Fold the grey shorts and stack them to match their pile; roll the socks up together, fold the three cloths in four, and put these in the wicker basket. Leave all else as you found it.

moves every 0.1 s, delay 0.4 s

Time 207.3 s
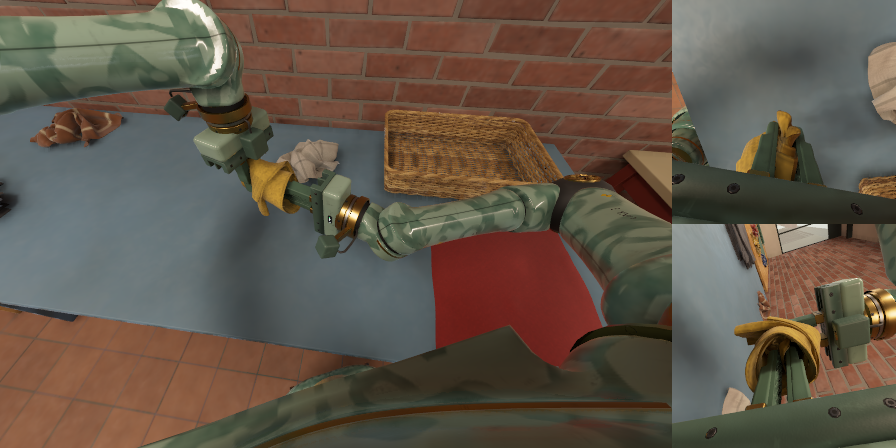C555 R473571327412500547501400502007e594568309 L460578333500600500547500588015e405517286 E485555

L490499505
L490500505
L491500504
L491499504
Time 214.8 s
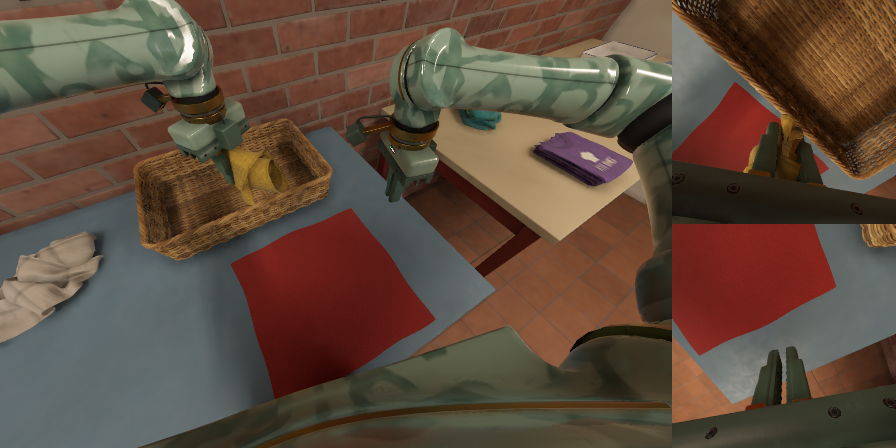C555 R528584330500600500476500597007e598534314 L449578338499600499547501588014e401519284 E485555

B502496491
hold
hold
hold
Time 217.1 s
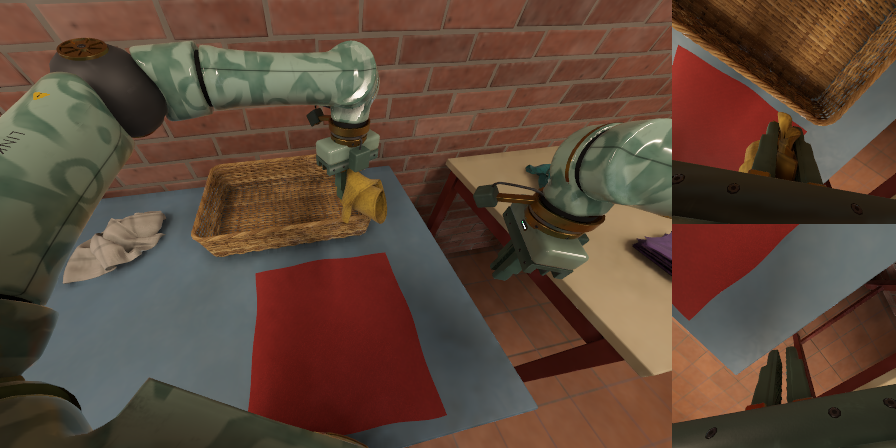C549 R571586302500600500527500596007e624536254 L506580348500600500584500554014e438521324 E514548

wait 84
L493500507500493500500
L487500514500486500500
L485500517500484500500
L486501517500484500500
L487502516500483500500
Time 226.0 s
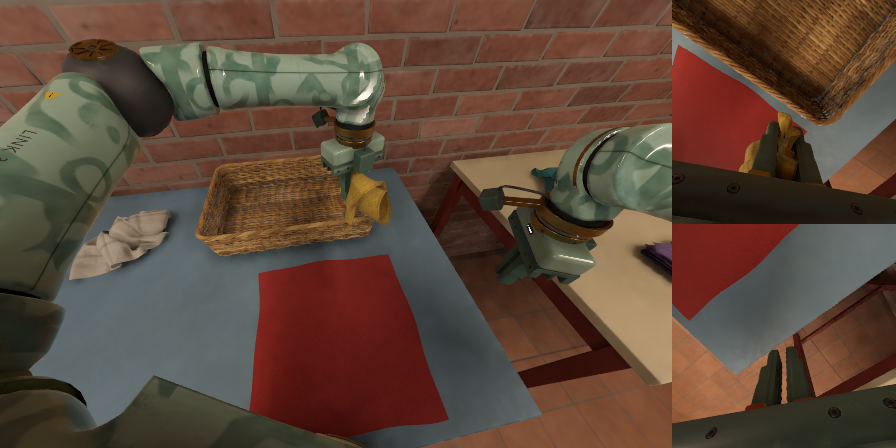C548 R571586301500600500528500596007e624536252 L507580347500600500585501553014e439521325 E515548

L487502515501483500500
L488502515501484500500
L488503514500484500500
L489504513500483500500
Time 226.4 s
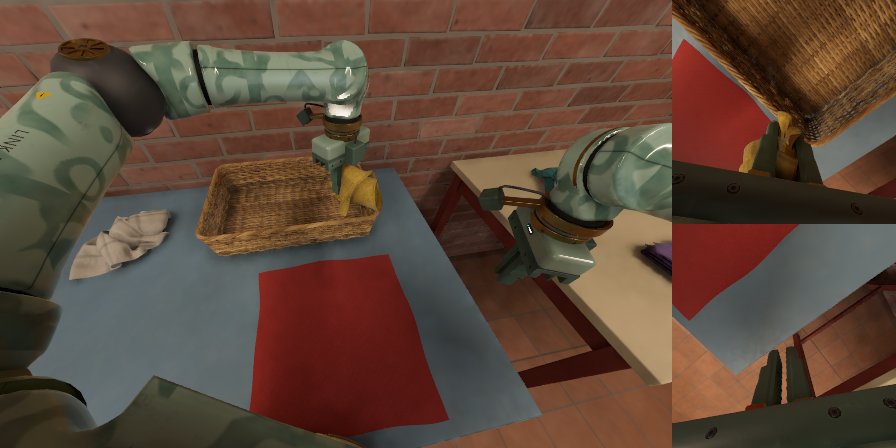C548 R571586301500600500528500596007e624536252 L502580354500600499571500570014e436521324 E515548

L490504513500483501500
L491504513500483501500
L492505512500483500500
L492506511501484500500
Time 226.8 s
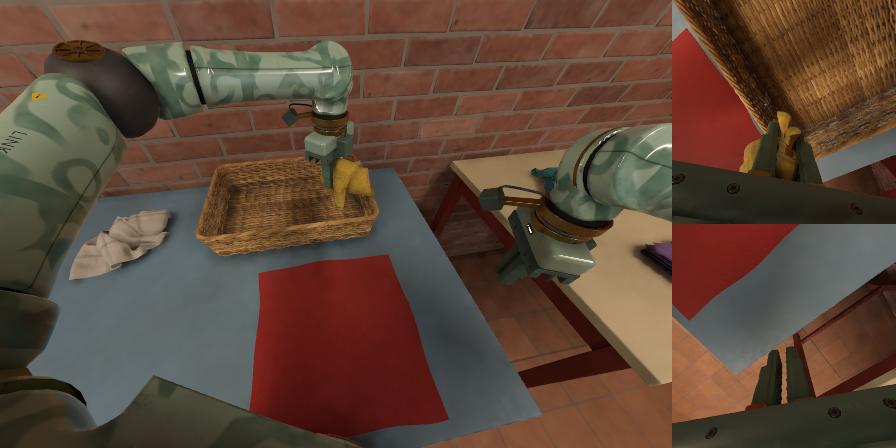C548 R571586301500600500528500596007e624536252 L496582361500600500551500586014e434522324 E515548

L493506511501484500500
L494505510500483500500
L496506510500484500500
L497510510500488500500
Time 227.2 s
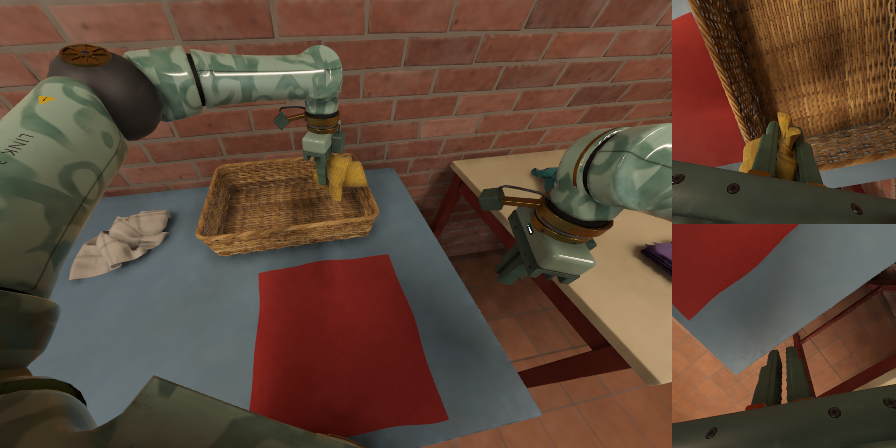C548 R571586301500600500528500596007e624536252 L492584368500600500525501597014e434523325 E515548

L497514509500493500500e506505501
L496518509501495500500
L496521509501495500500
L497526508500495500500
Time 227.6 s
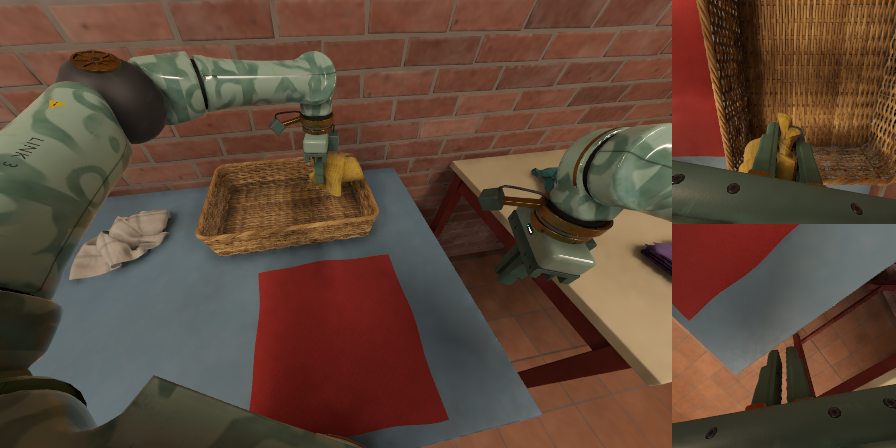C548 R571586301500600500528500596007e624536252 L490587373500600500502500600014e436525325 E515548

L498528508500495500500
L498528507501495500500
L498527506501495500500
L498523504500496500500
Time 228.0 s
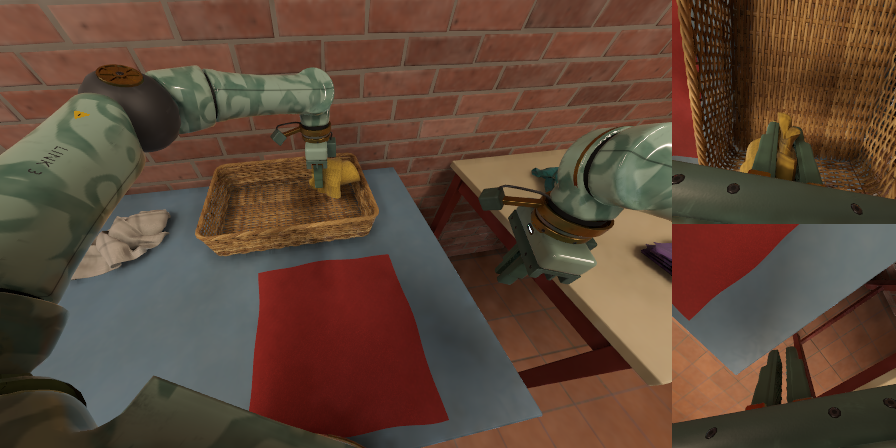C548 R571585301500600500528500596007e624536252 L488596377500600500494500600014e439530326 E515548

L499519502500496500500
L500514498498497499500
L501511493495499499500
L502508489494500499500
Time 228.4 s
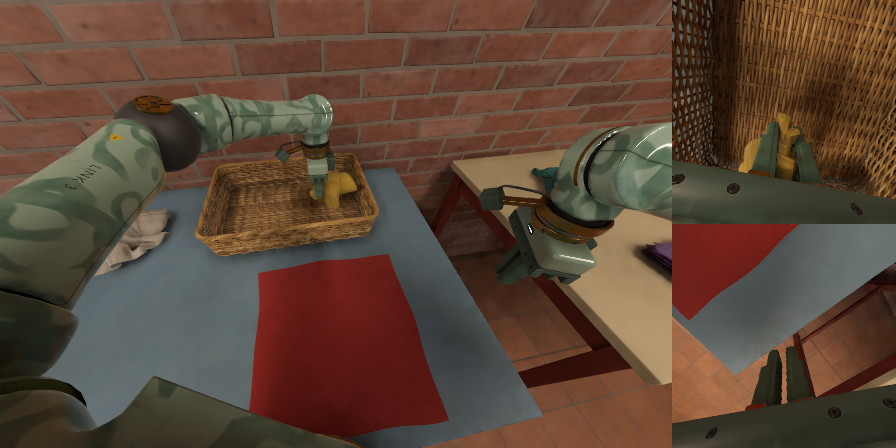C548 R571585301500600500528500596007e624536252 L488608380500600500487500599014e442538326 E515548

L503508486494499499500
L502507485494499499500
L502506485494500499500
L502505486494500499500
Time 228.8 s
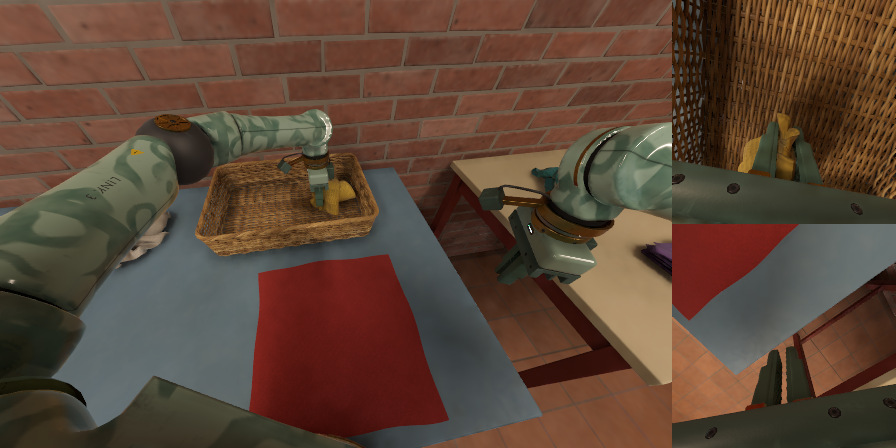C548 R571585301500600500528500596007e624536252 L488614379500600496484504599014e443541326 E515548

L502505487494500499500
L502504488494500499500
L502503488494500499500
L502503488494499499500e503502499
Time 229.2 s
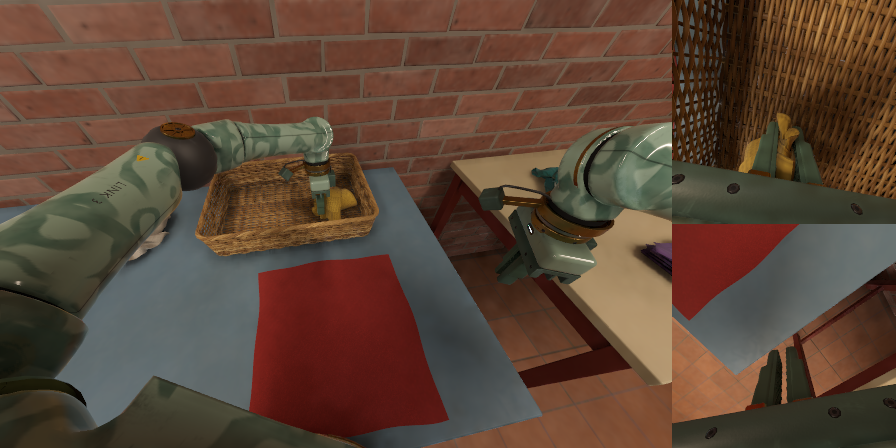C548 R571585301500600500528500596007e624536252 L489617373502599487484513598014e443543326 E515548

L501503489494500499500e503502499
L501502489494500499500e501504499
L501502489494500499500e500507499
L501501493
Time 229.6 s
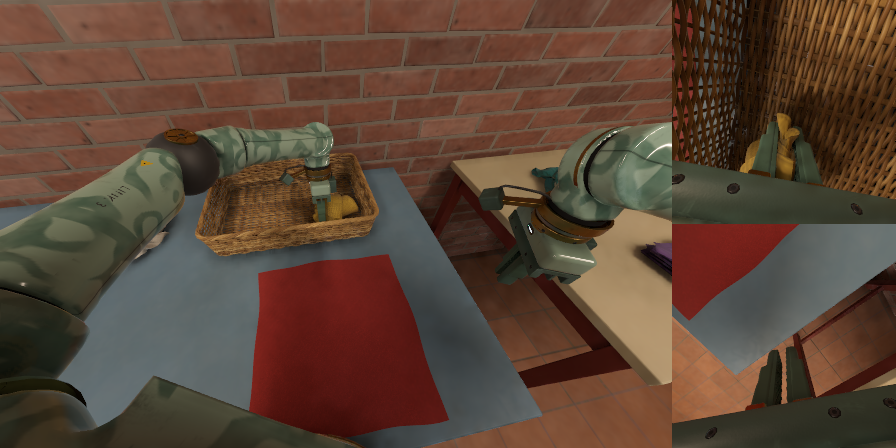C548 R571585301500600500528500596007e624536252 L490619368503598479484521596014e443545326 E515548

hold
hold
hold
hold
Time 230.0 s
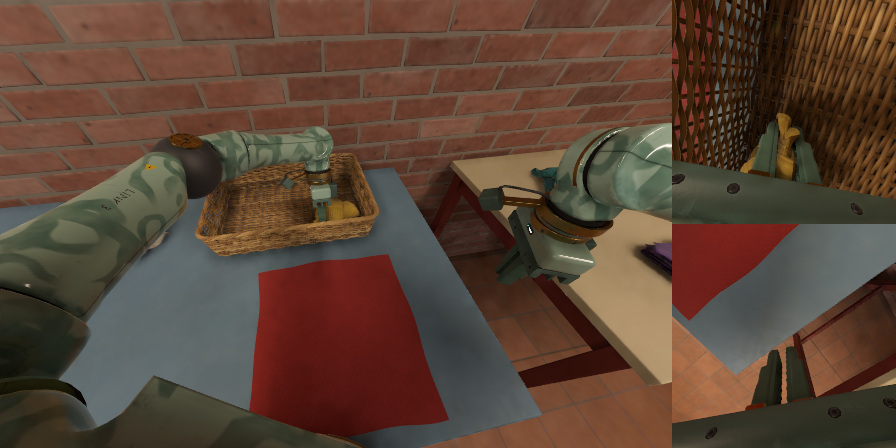C548 R571586301500600500528500596007e624536252 L490621363504595471485530594014e444547325 E515548

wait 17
L500499499500500500515
hold
hold
L500500500500500500497
hold
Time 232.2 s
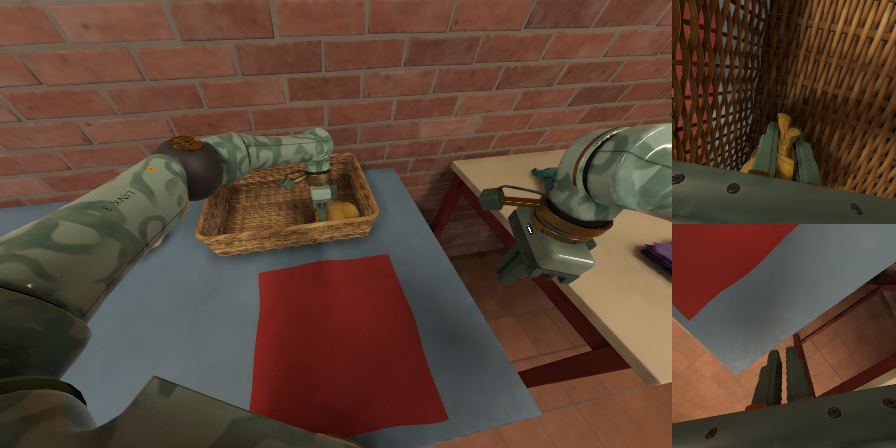C548 R571586301500600500528500596007e624536252 L490621363504595470485530594014e444548325 E515548

hold
L500499499500500500516
hold
hold
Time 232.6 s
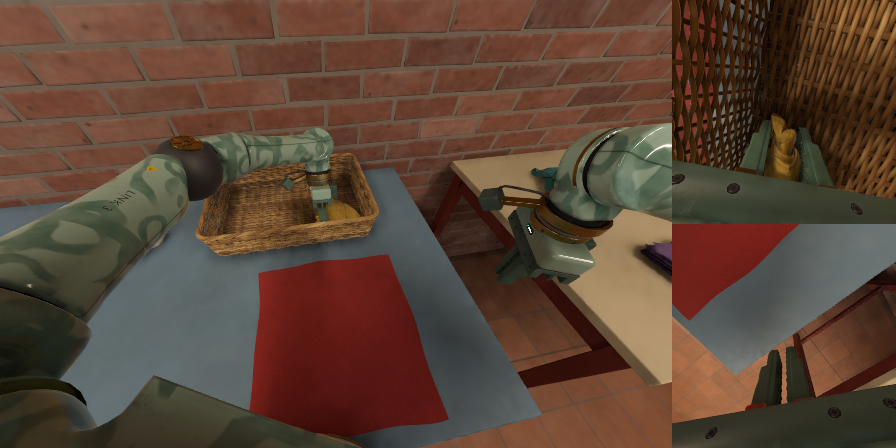C548 R571586301500600500528500596007e624536252 L490621363504595470485530594026e444548325 E515548

L499500500
hold
hold
hold
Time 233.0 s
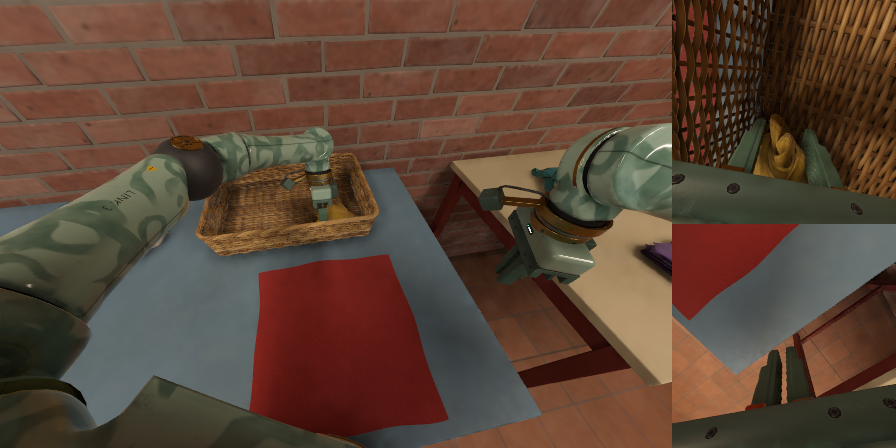C548 R571586301500600500528500596007e624536252 L491621363504595470485530594042e444548325 E515548

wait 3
L493500499
L488499499
L486498499
L487496498
L489494498
L491493499
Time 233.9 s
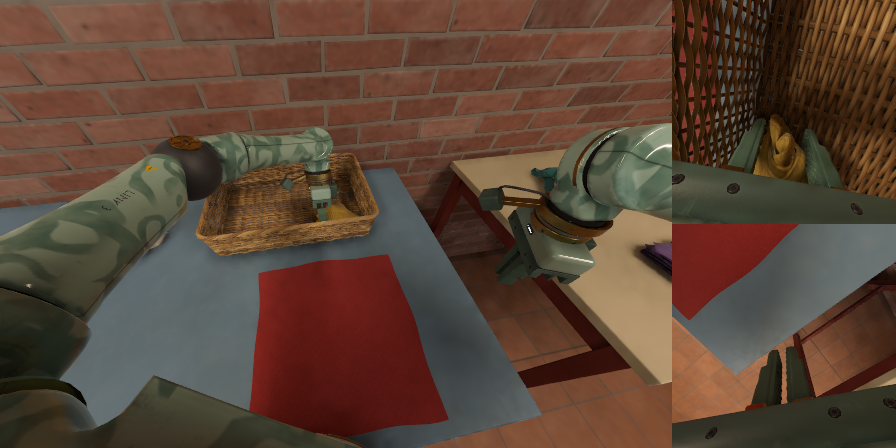C548 R571586301500600500528500596007e624536252 L489621363504595470485530594042e443547325 E515548

L492490499503499500500
L492486499506500501500
L492479499507500501500
L494474499507500501500
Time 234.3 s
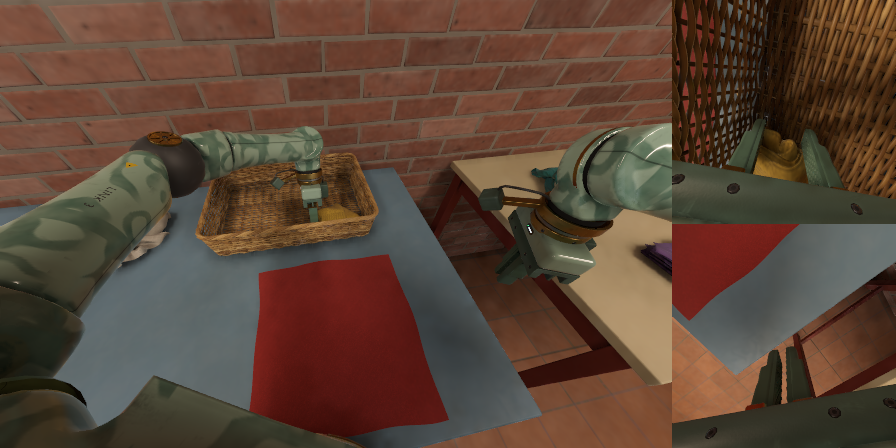C548 R571586301500600500528500596007e624536252 L484620362504595470485530594042e437546326 E515548

L495469499507500502500e483474496
L496468498507500502500e487474497
L498479498504500501500
L499492499
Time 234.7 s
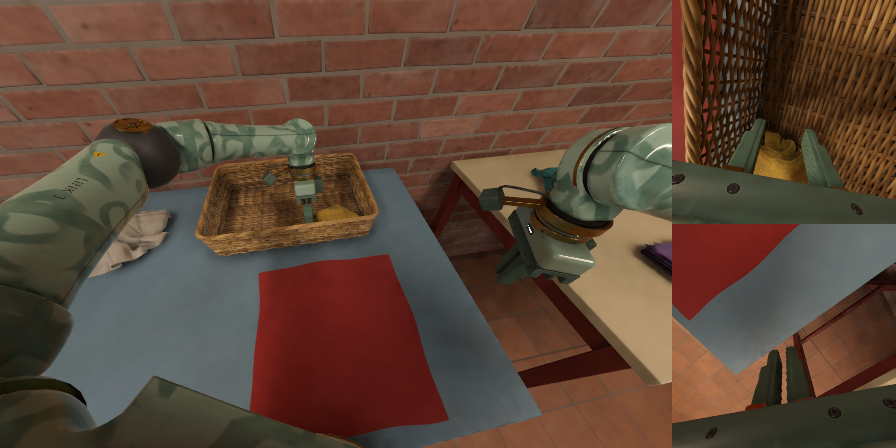C548 R571586301500600500528500596007e625536252 L481614362504597477484523596042e429541325 E515548

hold
hold
hold
hold
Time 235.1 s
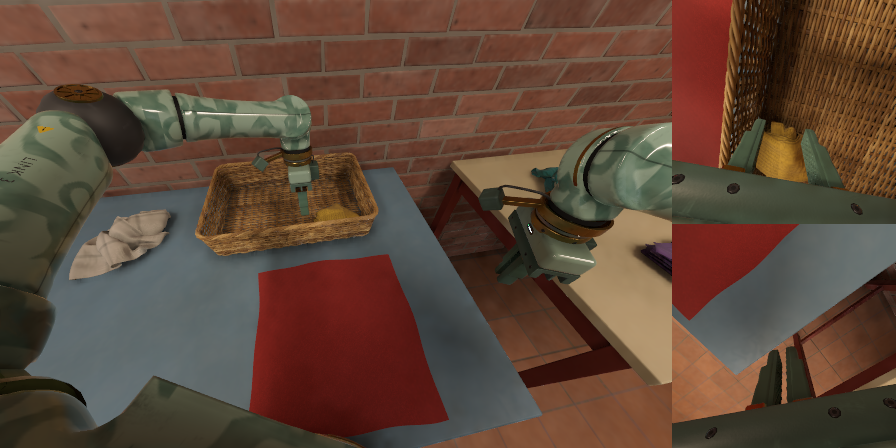C548 R571586301500600500528500596007e624536252 L479602362502599487484514598042e423531324 E515548

R500500500500500500509 L497486495503502500500
R500500500500500500516 L494472489505503500500
L493468484506503501500
R499499498500500500507 L493473482506504501500
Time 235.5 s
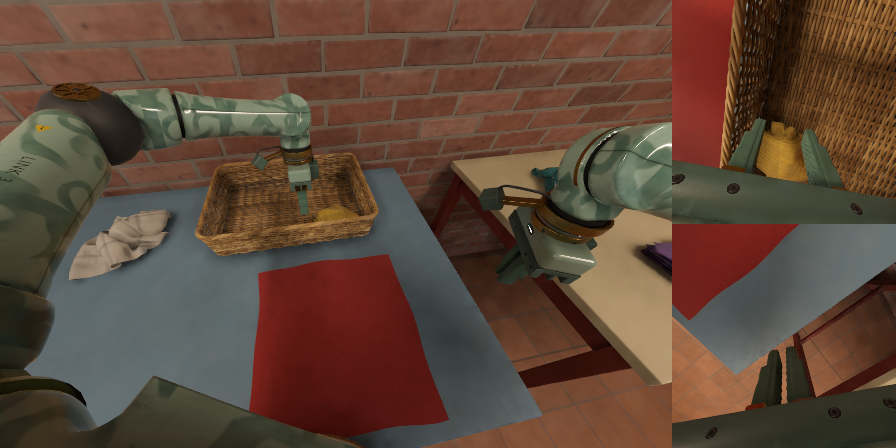C548 R571585301500600500528500596007e624536252 L479602362502599486484514598042e423531324 E515548

L493481481506504501500
R500500500500500500505 L493488479505505501503
R499500499 L493494476503507501500
R498501497500500500506 L494498474501510500504
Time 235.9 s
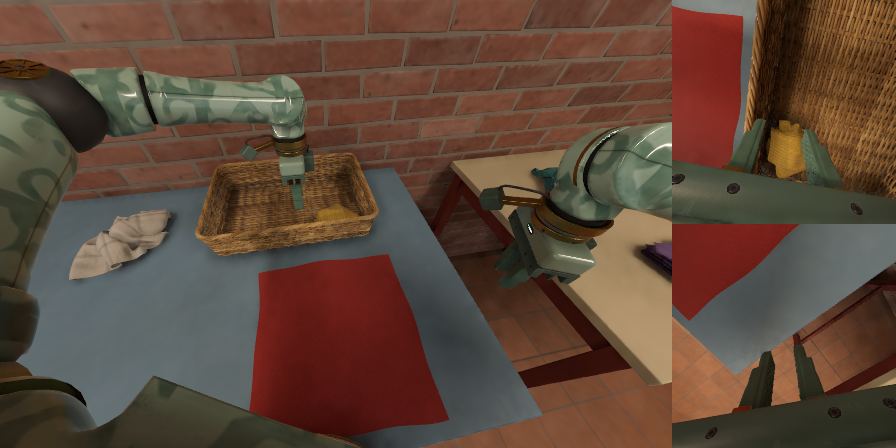C548 R571586301500600500528500596030e625536252 L477591357501600494488506599042e417525322 E515548

R497504495 L494500471500511500500
R496506493500499500505 L495502468499511500503
R494507491 L495504466499511500500
R493508490500500500506 L495506464499512500500e490500494
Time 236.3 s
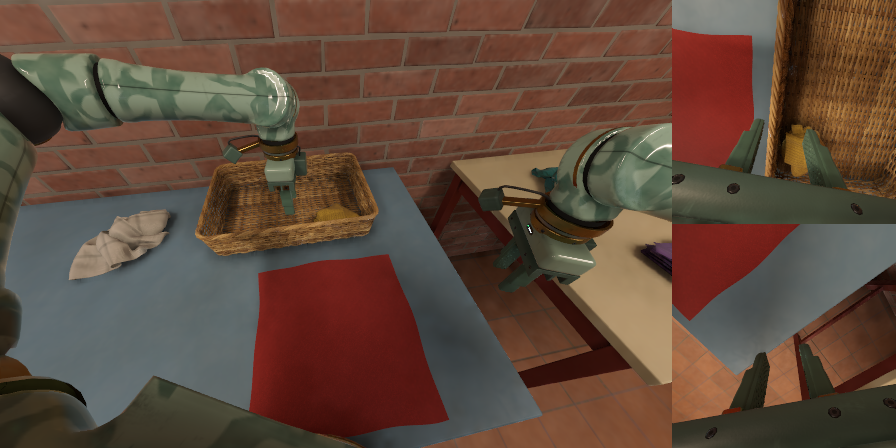C548 R571586301500600500528500596041e624536252 L473587346500600501499499600047e407521317 E515548

R492509489 L495509461499512500500
R492508490 L496510463500511500500
R495506493 L498507476
L499502491499502500503
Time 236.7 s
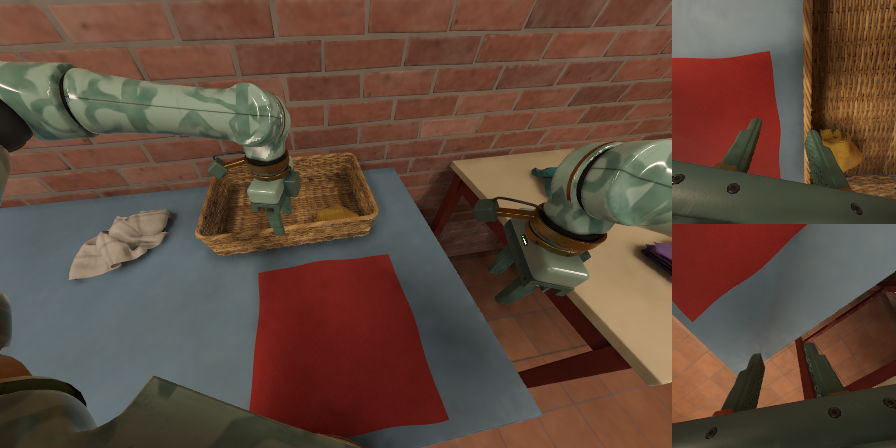C548 R568589297500600500527501596052e625537252 L471589331500600500517500599050e401521314 E515548

hold
R500499500 L500500500
hold
hold
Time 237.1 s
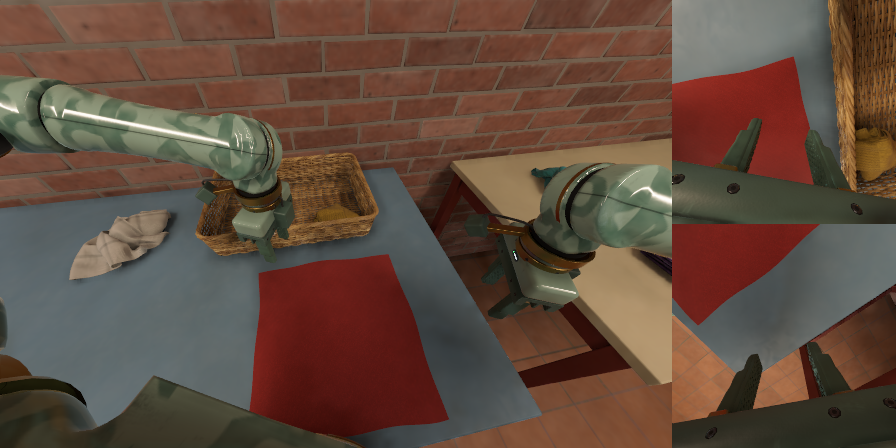C548 R566592295500600500527500596052e625539252 L470592321500600501526499596051e399522314 E515548

hold
B499499504
B497494515
B495488531
B492482546
B490478557
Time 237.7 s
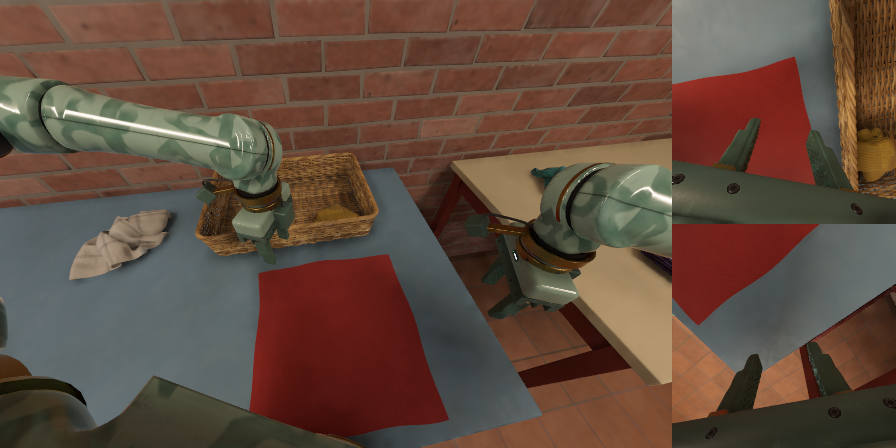C548 R566592295500600500527501596052e625539252 L470592321500600500527500596053e399522313 E515548

B489475565
B489473569
B489473569
B490476564
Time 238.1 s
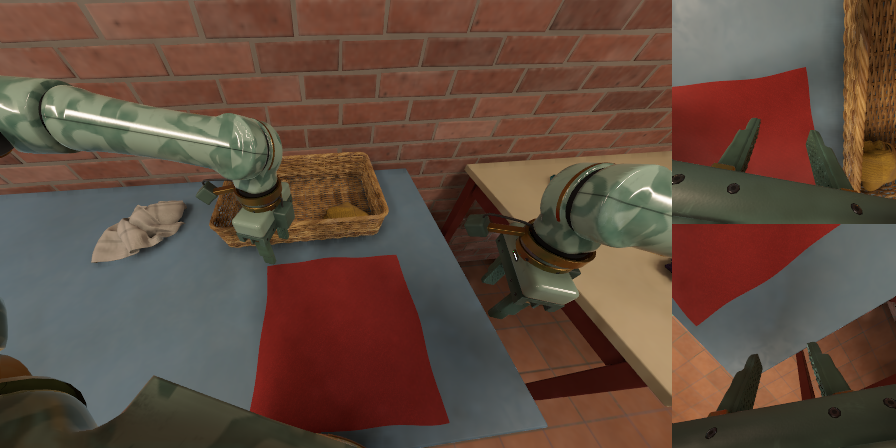C548 R566592295500600499527501596052e625539254 L470592321500600500527500596053e398522310 E515548

B491479556
B493483544
B495489529
B498495513
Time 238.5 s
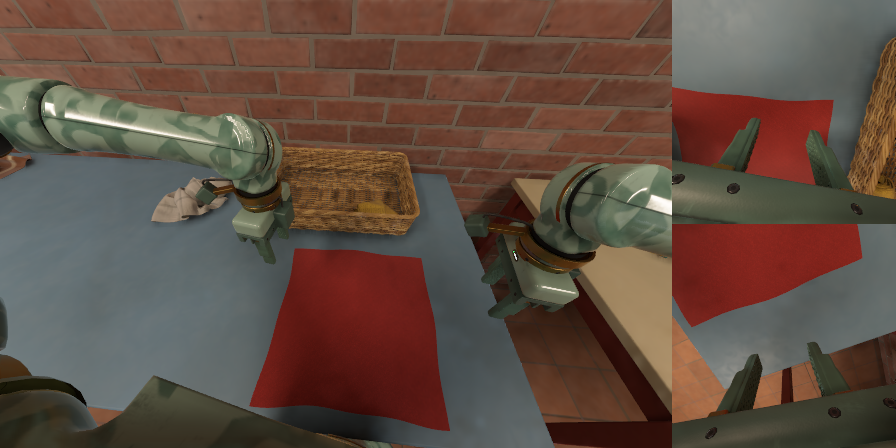C548 R566592295500600500527501596052e625539254 L470592321500600500527500596053e398522311 E515548

hold
hold
hold
hold
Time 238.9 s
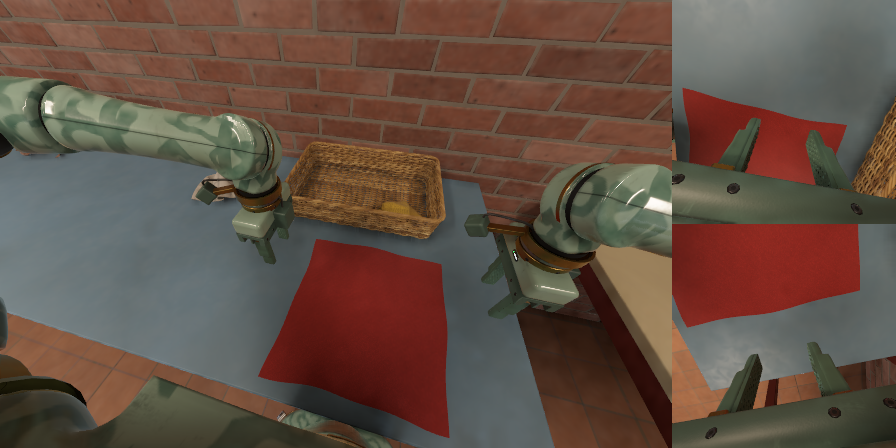C548 R566592295500600500527501596052e624539252 L470592321500600500527500596053e399523314 E515548

E499501
E485508
E462520
E442531
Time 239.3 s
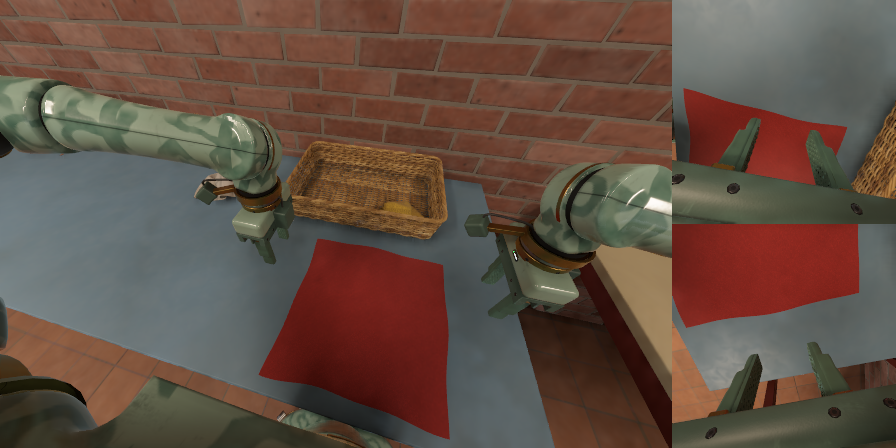C548 R566592295500600500527501596052e625539252 L470592321500600500527500596053e399522313 E515548

E442531
E461521
hold
hold
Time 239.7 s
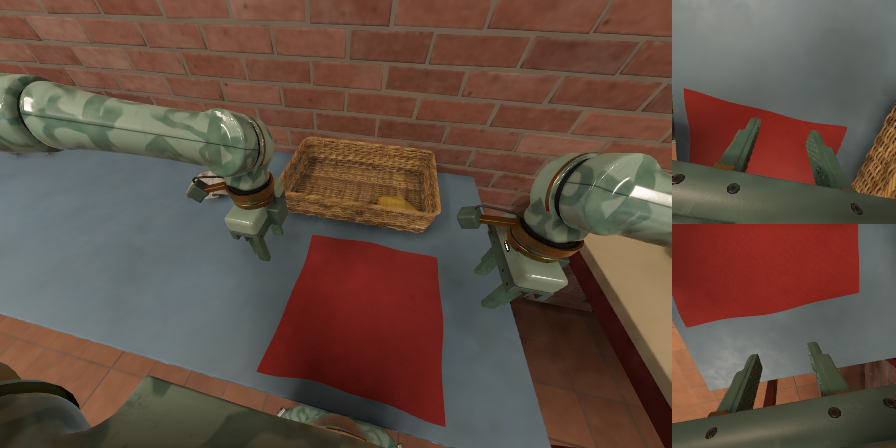C551 R561591301500600500519501598052e623538264 L462591319500600500518500598053e392522305 E510551

hold
hold
hold
hold
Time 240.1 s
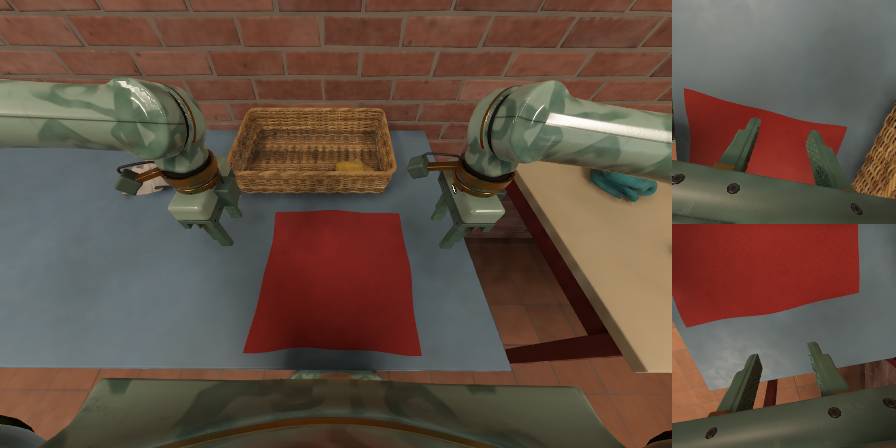C556 R549590312500600499502501600052e616537285 L449590313500600500502500600053e382520288 E500556

R490518494 L513518494
R480536488 L525537488
R478541487500499500500 L528543487
R480536489 L524538488
R485531490 L518532490501499500500
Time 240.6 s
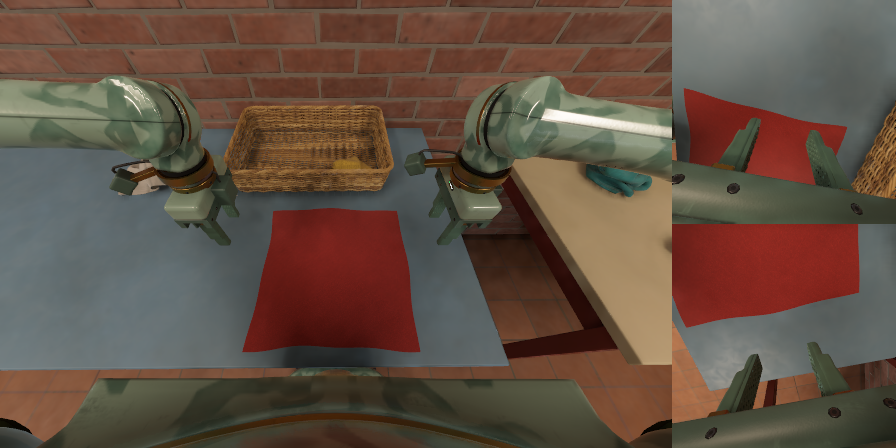C556 R547592312500600500502500600052e615538287 L450592313500600500501500600053e384522290 E500556

R491527494 L512528493
R496524497 L506524497
R499520499 L502520499
R500517499 L500518499
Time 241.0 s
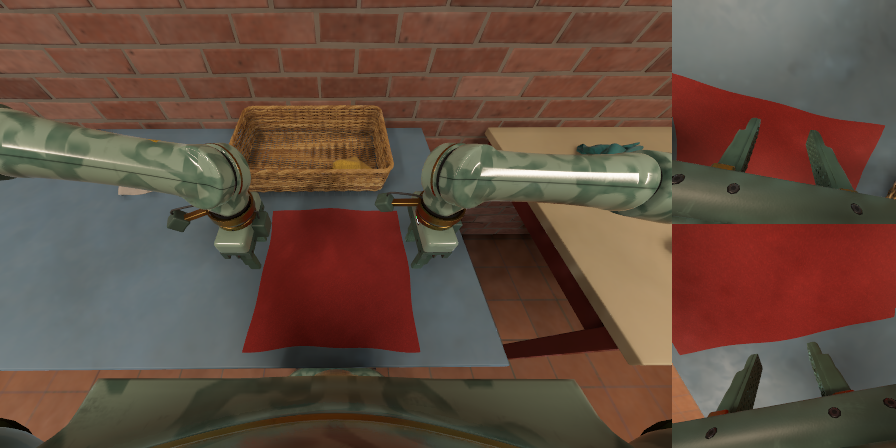C556 R538609307500600499501501600052e609549291 L460609307499600500501500600053e393530298 E500556

R500515499 L500515499
R500512499 L500512500
R500508500 L500509500
R500504500
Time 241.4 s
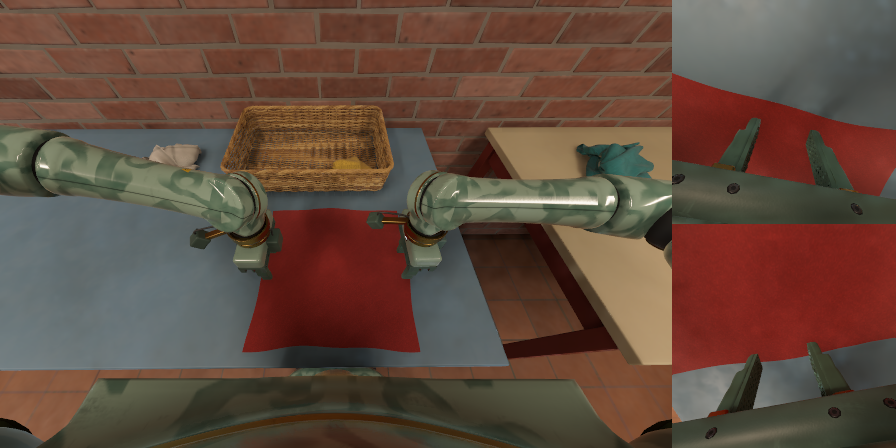C556 R537618306500600499501501600052e607554291 L462618307500600500500500600053e395536300 E500556

hold
hold
hold
R500500499 L500501500
